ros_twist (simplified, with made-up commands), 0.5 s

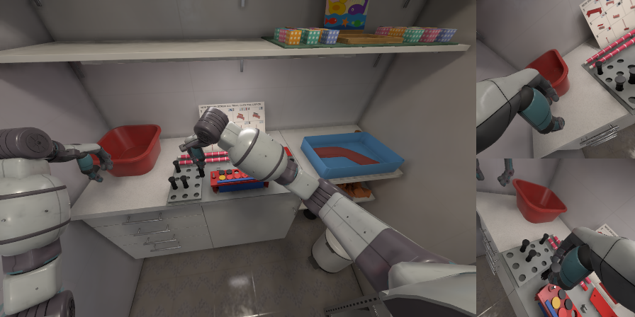R 627 86 1085, 0 1 -100, 87 50 0, 23, tips 21 35 153, 30 79 154, 6 77 154. L 616 458 1092, -1 0 -100, -100 1 1, 43, tips 21 -26 153, 30 -89 155, 6 -90 154. Base. Head -8 42. Camera 116 -12 1551, 74 -10 -67, -14 -99 0

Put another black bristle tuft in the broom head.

right_twist: {linear: {x: 0.058, y: -0.217, z: -0.003}, angular: {x: 0.00, y: 0.00, z: -0.46}}
right_gripper: {position: 0.008}
right_thumb: {thumb_x: 0.000, thumb_y: -0.004, thumb_z: 0.002}
right_index: {index_x: -0.001, index_y: 0.004, index_z: 0.001}
right_middle: {middle_x: 0.000, middle_y: 0.002, middle_z: 0.002}
left_twist: {linear: {x: 0.000, y: 0.000, z: 0.000}, angular: {x: 0.00, y: 0.00, z: 0.00}}
left_gripper: {position: 0.043}
left_thumb: {thumb_x: 0.000, thumb_y: 0.000, thumb_z: 0.000}
left_index: {index_x: 0.000, index_y: 0.000, index_z: 0.000}
left_middle: {middle_x: 0.000, middle_y: 0.000, middle_z: 0.000}
cmd_vel: {linear: {x: 0.000, y: 0.000}, angular: {z: 0.000}}
head: {pan: 0.00, tilt: 0.00}
